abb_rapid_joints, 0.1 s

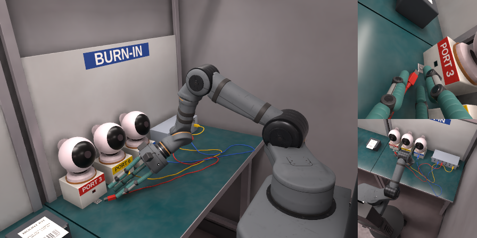R joints 61 -61 57 107 -51 -62 123, 630 82 37, 46 74 -49, 25 42 87, 31. Torso joints 695. Base. Camera -14 594 593, 54 -76 -36, -83 -56 -5
MoveAbsJ [61.1,-61.1,57.5,106.6,-50.8,-62.2,123.3], vmax, fine, tool0;
g_MoveTo 31.2;
Set_torso [695.2];
Set_base [0.0,0.0,0.0];

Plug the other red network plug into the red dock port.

MoveAbsJ [60.0,-60.6,59.7,104.8,-50.1,-62.3,122.9], vmax, fine, tool0;
g_MoveTo 30.6;
